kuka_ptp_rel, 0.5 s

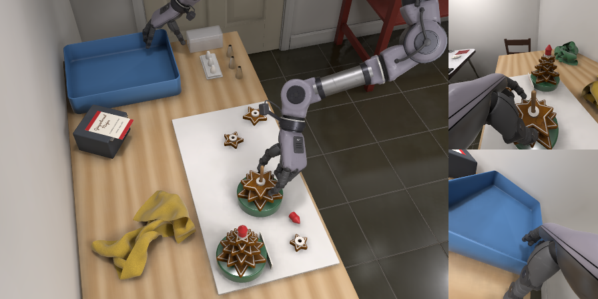R joints 34 -19 44 152 44 -160, 621 41 52, 0 0 -100, 100 0 0, 96, tips 15 -12 123, 26 105 124, 5 106 125, -16 106 122, -40 102 103. L joints -21 41 89 -6 -63 140, 347 641 89, 49 12 -86, 33 -94 6, 42, tips 15 -7 124, 24 -84 126, 5 -43 72, -11 -40 65, -27 -37 58. Torso joints 717. Base. Camera 486 1317 1062, -3 -62 -78, -100 5 -1

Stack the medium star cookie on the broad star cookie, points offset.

L: PTP_REL {A1 -2.01, A2 -8.83, A3 15.05, A4 -6.82, A5 -13.70, A6 -4.57}
L: GRIP(34.6)
L: SET_thumb({thumb_x -0.1, thumb_y -4.1, thumb_z 0.0})
L: SET_index({index_x -0.2, index_y 5.9, index_z 0.0})
L: SET_middle({middle_x 0.0, middle_y 0.1, middle_z 1.4})
L: SET_ring({ring_x 0.1, ring_y -0.1, ring_z 0.9})
